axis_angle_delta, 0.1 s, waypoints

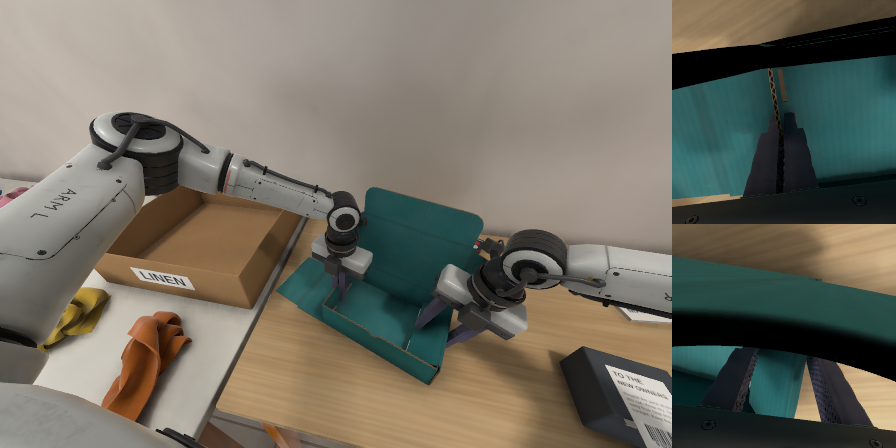R 442 -79 47, 4 22 -97, -18 -96 -23, 50. L 479 143 15, 0 0 -100, -19 -98 0, 3. Base. Camera 149 30 512, 74 28 -61, 36 -93 0

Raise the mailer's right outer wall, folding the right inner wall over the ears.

right position: 0.5 -0.2 -2.0; rotation: -0.97 0.22 0.00 9.0; gripper: 3.8
left position: 0.0 0.1 -1.0; rotation: -0.47 0.88 0.08 0.2; gripper: 0.0
base: -0.1 0.0 0.0
